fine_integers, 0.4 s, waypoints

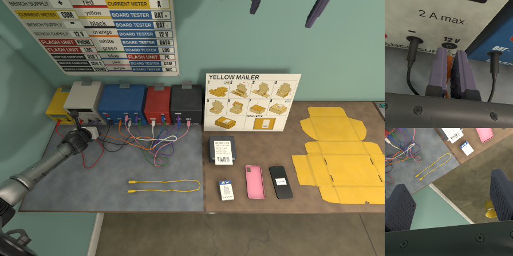R 613 25 643, 0 0 -100, 0 -100 0, 94. L 403 656 63, 75 36 -55, 44 -90 0, 10. Base. Camera 219 28 822, 43 21 -88, 43 -90 0
61298,2452,64255,31414,-1,-5,9400,40280,65598,6291,-25274,-5836,-13641,953,0,0,0

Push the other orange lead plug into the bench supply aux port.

61294,2519,64348,31419,-4,-5,9400,41905,66371,6691,-25121,-5737,-13913,31,-6,6,0
